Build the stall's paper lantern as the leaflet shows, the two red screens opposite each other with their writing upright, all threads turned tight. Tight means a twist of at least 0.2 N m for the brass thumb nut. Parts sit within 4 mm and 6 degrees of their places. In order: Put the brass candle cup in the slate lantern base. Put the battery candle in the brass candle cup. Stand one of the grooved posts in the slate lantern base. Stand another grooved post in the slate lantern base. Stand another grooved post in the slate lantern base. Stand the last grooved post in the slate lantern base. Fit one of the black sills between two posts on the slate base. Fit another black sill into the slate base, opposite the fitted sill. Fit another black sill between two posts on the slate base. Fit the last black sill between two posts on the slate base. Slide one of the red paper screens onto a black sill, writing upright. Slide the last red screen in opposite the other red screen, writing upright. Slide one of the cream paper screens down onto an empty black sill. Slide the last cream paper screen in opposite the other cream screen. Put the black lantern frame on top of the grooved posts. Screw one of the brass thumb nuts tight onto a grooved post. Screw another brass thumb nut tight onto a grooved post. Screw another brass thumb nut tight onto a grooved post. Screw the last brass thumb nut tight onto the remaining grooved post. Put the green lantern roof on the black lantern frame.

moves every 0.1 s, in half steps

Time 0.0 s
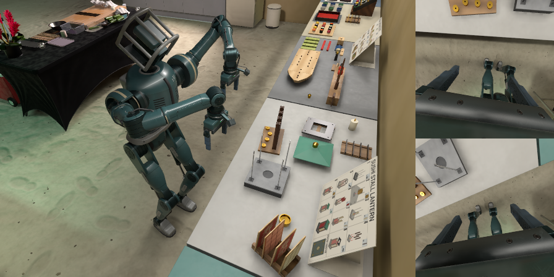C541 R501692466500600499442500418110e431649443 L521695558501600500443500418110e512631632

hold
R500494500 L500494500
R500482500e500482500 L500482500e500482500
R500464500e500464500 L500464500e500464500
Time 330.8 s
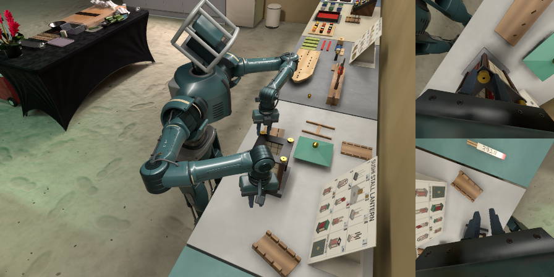C541 R532691385500600501401500489021e458647381 L557713498499600500598501518035e593655565

L500500500500380498500
L500500500500378498500
L500500500500378500500
L500500500500378500500e498494498
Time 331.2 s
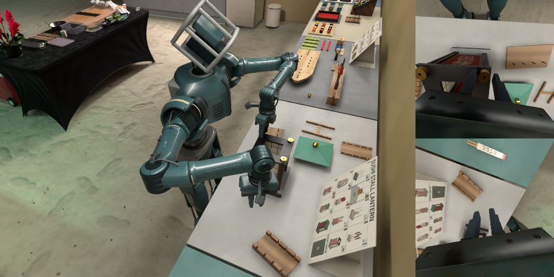C541 R532691385500600501401500489021e458647381 L557713498499600499549501587035e593655565

L500500500502380500500
L500500500502380498500
L500500500500378498500
L500500500500380498500
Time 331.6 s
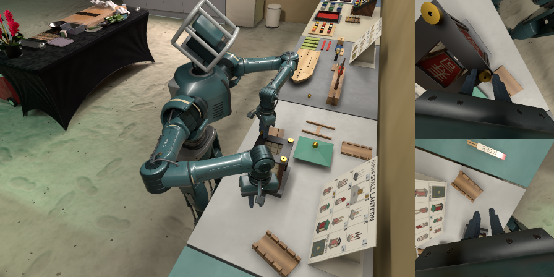C541 R532691385500600501401500489021e458647381 L557713498500600500463500593035e593654565

L500500500500378500500e500492502
L500500500500378500500
L500500500500378500500
L500500500500380500500
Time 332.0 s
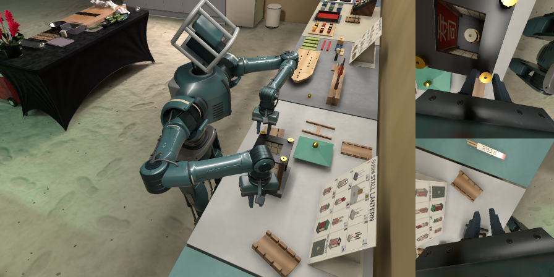C541 R532691385500600501401500489021e458647381 L557713498499600499409500540035e592653565

L500500500500380500500
L500500500502378500500e500492500
L500500500502378500500
L500500500500380498500
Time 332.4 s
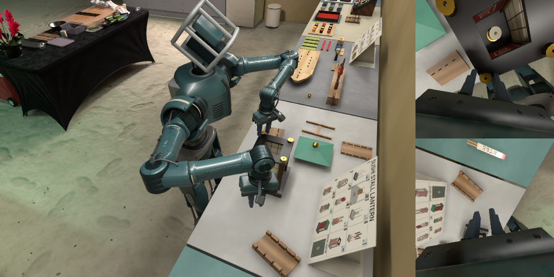C541 R532691385500600501401500489021e458647381 L557713498499600500417499445035e592652565

L500500500500378498500
L500500500500380500500
L500500500500380500500e500492502
L500500500500378500500
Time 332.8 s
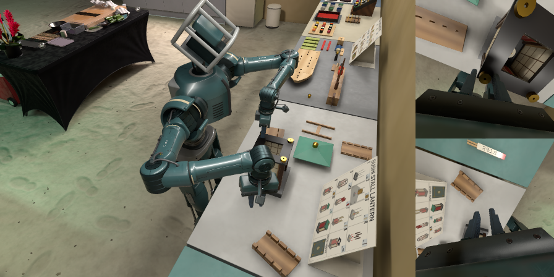C541 R532691385500600501401500489021e458647381 L557713498499600499489499401035e592651565

L500500500500380500500
L500500500502378500500
L500500500502386500465
L498500500500428498500
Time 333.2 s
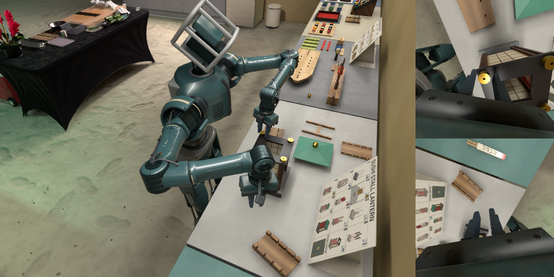C541 R532691385500600501401500489021e458647381 L557713498499600500566501425031e592651565

L500500500500474498500
L500500500500496500500
hold
hold
L500500498500508500500
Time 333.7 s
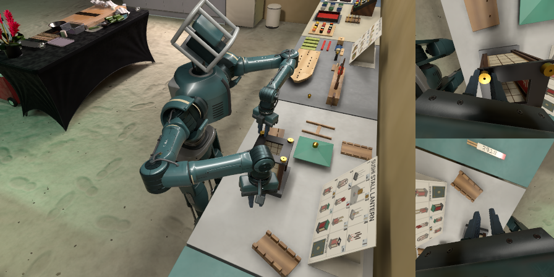C541 R532691385500600501401500489021e458647381 L557713499499600500570500428024e592651565

L500500498500550500500e502494502
L500500498500594502500
L500500500500616502500
L500500500500620502500
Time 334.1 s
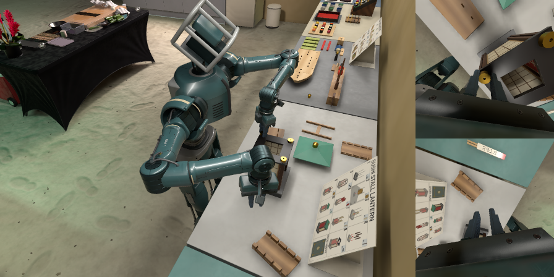C541 R532691385500600501401500489021e458647381 L557713498499600500520500402024e592651564

L500500500500620502500e501502504
L500500500500622502500
L500500502500622502500
L500500502500622502500e501502504
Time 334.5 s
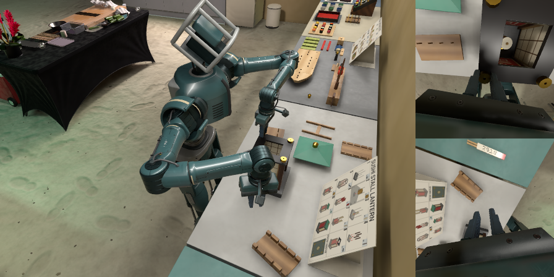C541 R532691385500600501401500489021e458647381 L557713498499600500437499422024e592652564

L502500502500622502500
L502498502500620502500
L502498502500622502500
L502500502500622502500e501502504
